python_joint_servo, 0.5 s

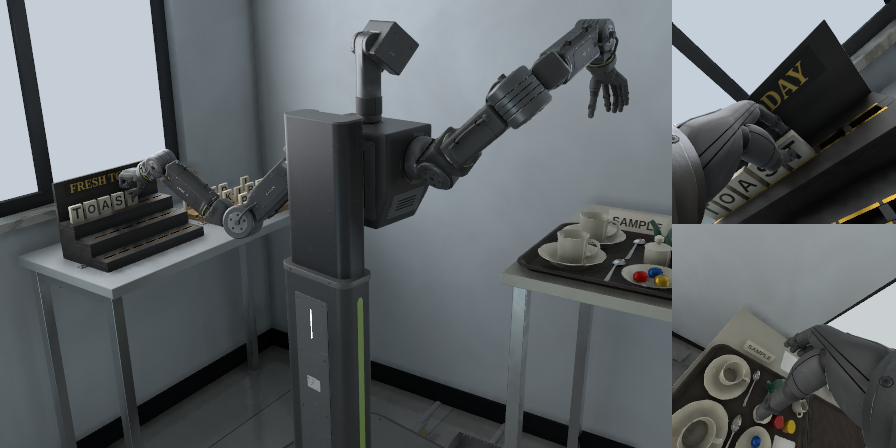R joints 33 131 -11 103 129 -69 3, 359 -439 419, 0 0 -100, 100 0 0, 81, tips 13 -10 103, 18 89 104, 3 90 105, -11 90 102, -24 88 86. L joints -31 24 124 91 28 -64 -10, -200 753 126, -7 43 -90, 17 -88 -44, 6, tips 12 -29 104, 20 -47 105, 5 -48 105, -9 -36 47, -18 -35 43. Torso joints 676. Base. Camera -1222 -1163 713, 67 67 -32, 70 -71 -3
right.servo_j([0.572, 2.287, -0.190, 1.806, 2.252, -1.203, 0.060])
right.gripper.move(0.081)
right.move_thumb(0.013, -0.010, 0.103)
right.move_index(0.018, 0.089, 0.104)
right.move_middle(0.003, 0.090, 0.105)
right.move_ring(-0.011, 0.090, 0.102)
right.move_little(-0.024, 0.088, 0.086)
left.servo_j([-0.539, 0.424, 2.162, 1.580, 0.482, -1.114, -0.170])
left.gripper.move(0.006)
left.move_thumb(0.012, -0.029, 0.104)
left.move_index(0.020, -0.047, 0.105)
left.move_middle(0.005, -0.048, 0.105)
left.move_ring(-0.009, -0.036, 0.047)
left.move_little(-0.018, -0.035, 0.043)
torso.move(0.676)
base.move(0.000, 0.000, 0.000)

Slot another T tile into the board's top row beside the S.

left.servo_j([-0.538, 0.425, 2.161, 1.580, 0.482, -1.112, -0.170])
left.gripper.move(0.011)
left.move_thumb(0.011, -0.026, 0.104)
left.move_index(0.021, -0.050, 0.106)
left.move_middle(0.005, -0.051, 0.106)
